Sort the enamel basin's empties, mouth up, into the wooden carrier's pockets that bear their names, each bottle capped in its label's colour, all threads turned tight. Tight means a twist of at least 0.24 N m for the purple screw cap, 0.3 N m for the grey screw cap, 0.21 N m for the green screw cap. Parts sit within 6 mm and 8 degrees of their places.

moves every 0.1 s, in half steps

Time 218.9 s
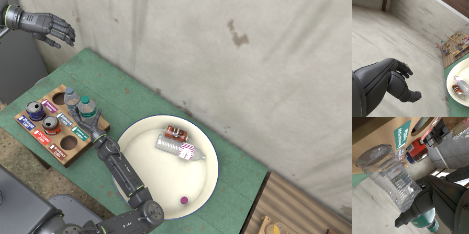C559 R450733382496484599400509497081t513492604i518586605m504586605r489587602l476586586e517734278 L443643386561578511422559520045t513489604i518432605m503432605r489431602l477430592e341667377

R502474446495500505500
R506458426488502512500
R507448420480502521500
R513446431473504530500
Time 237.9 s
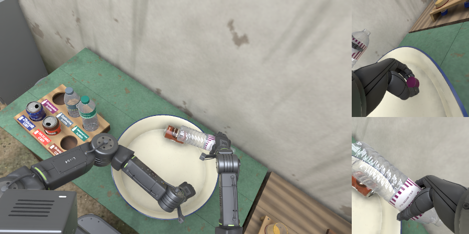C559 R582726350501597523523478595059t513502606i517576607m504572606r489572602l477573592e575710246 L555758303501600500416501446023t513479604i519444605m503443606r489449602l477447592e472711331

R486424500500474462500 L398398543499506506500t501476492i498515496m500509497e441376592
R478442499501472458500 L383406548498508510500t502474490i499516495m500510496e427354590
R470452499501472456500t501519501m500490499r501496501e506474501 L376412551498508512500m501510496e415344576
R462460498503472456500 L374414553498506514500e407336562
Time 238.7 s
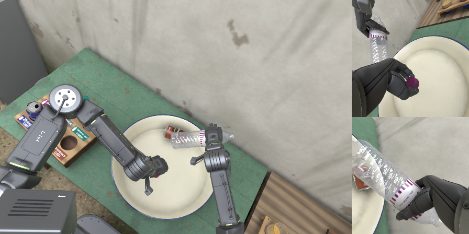C559 R573713351537588529484475596059t514502606i517576607m504572606r490572603l477573592e577703247 L521731319493600498414492450022t512478604i518444606m503442606r489449602l477447592e446669351

R443486499501472456500 L403388566491482503500e371416510
R443490499501472456500 L410384567490474500500e372434504
R444492497501472456500t498519501 L418380568488466496500e376432491
R444494497501472456500 L429380566487460492500e388436480
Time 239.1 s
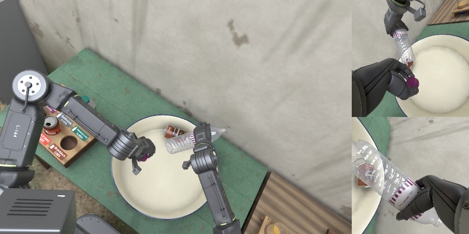C559 R566711351552578536465481592060t514502606i517576607m504572606r490572603l477573592e577702247 L508714329494599491422490439022t512478604i518444606m503442606r489449602l477447592e427657352

R444494497501472456500 L439382563485454490500e397432470
R444494497503472456500 L450388559486452488500e416444469
R444494495503472456500r500497500 L459398554484450485500e430450467
R444494495501472456500 L466408547486450484500e442454467
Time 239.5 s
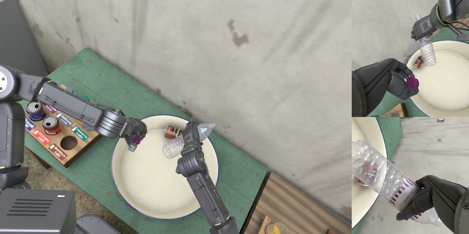C559 R558710351563564545449490585060t514502606i517576607m504572606r490572603l477573592e577701248 L501697338504599483438489422022t512478604i518444606m503442606r489449602l477447592e412648348

R446494496501472456500 L471416542486450484500t502478493i498515495e453454462
R446492496501474456500 L476424539486450484500t501483495i498512496m501509496e462456462
R446492494501474456500 L478428535486450484500i499512496e467464468
R446492494501474454500 L481434533487452482500m500508497e473476476
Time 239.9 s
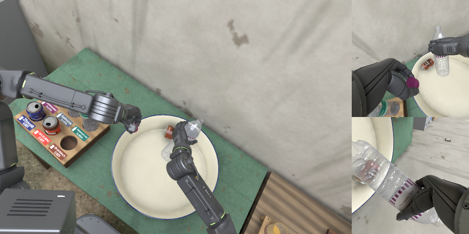C559 R550708351569548555436504577060t514502606i517576607m504572606r490572603l477573592e576700250 L498686344518596479460487409023t512480604i518444605m504443605r489449602l477447592e405641343

R446492494501474454500 L481438531487452482500e476474474
R446492494501474454500 L481444529487452482500e478472470
R446492494501474456500 L482446525485452481500e482472471
R447490492501474456500 L484448524485452481500
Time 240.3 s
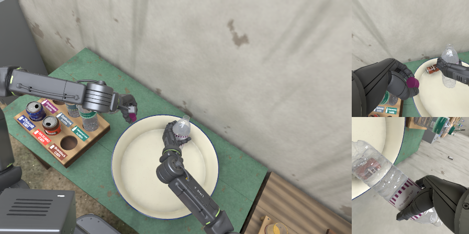C559 R542707351570531564429520568060t514502606i517576607m504572606r490572603l477573592e576698252 L496677349532592477482483403023t512480604i518444605m503443605r489449602l477447592e401637338

R449490492501474456500 L484450522487452480500
R449490492501474454500 L484452524487450480500
R448488494501474454500 L484450524487450480500
R448490494499474453500 L485444528485452479500
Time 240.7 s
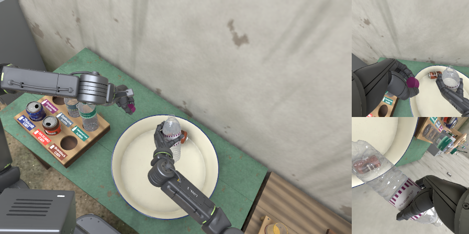C559 R534705350566514574428537558060t514502606i517576607m504572606r490572603l477573592e575696255 L494669353547586481505476403023t512480604i518444605m503443605r489449602l477447592e399635336

R448488494499474455500 L489442529485454481500
R446486494499474455500 L503466523488462484500
R444480493499474455500 L519498511492474489500
R444470497500480464500 L531526499497484493500e530490501
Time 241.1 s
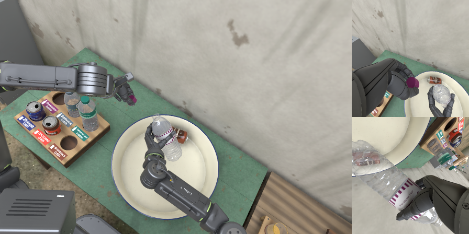C559 R525702350557500582431555548060t514502606i517576607m504572606r490572603l477573592e574692258 L495665357557581486521469407023t512480604i518444605m503443605r489449602l477447592e399634335

R445460501500484474500 L536540491e532492503
R459466502501492484500 L532544489
L528540488
L522532489
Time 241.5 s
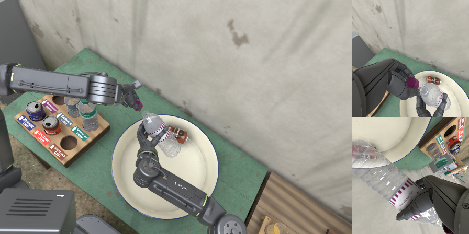C559 R519697351553494585435561545060t514502606i517576607m504572606r490572603l477573592e571688263 L500671356558580487523468408023t512480604i518444605m503443605r489449602l477447592e404633335

L518524491
R498498498 L511514494
hold
hold
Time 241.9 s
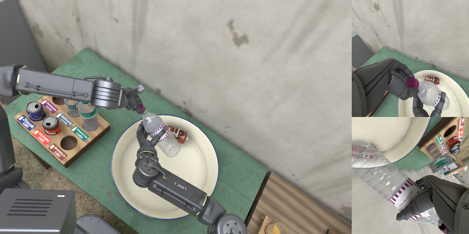C559 R519697351553494585435561545060t514502606i517576607m504572606r490572603l477573592e571687263 L502674355558580487523468408023t512480604i518444605m503443605r489449602l477447592e406633336

hold
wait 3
R502498498t497519500r500498500 L501500496
hold
hold
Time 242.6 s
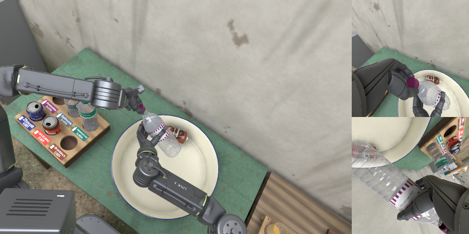C559 R519697351553494585435561545059t512503606i517576607m504572606r490573603l477574592e571687263 L502674355558580487523468408023t512480604i518444605m503443605r489449602l477447592e406633336

L501498496
Rt499519500r500497500l500501500
hold
Rl500499500
L500500498498502500500
L502502502490506496500
Rt500519500l500502500 L503504509483512495500
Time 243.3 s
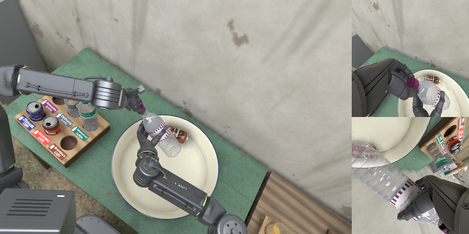C559 R519697351553494585435561545058t512503606i517576607m504572606r489573603l477573592e571687263 L502674355558580486522467408023t512480604i518444605m503443605r489449602l477447592e406633336

L502506512477516492500
R498500498l501499500 L502508514473518492500
L504510511473516490500
L507514505473516490500
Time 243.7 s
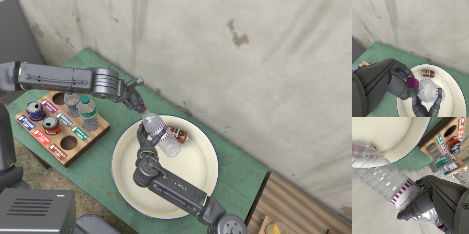C559 R519697351553494585435561545058t513504606i517576607m504572606r489573603l477574592e571687263 L503675357559575471513455412023t512480604i518444605m503443605r489449602l477447592e405638341

L508514499481512491500
Rl499501500 L509510495
L507504491
Rt500518501l500499500 L506500487500500500500
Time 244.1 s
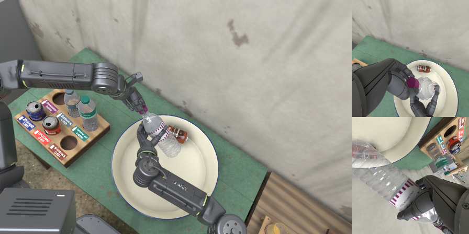C559 R519697351553494585435561545058t513504606i517576607m504572606r489573603l476575592e571687263 L504677356560570462507447415023t512480604i518444605m503443605r489449602l477447592e404642343

L504498485508496503500
L502496484515490506500
Rl500502500 L502498486524484512500e523460471
L504498488530482515500
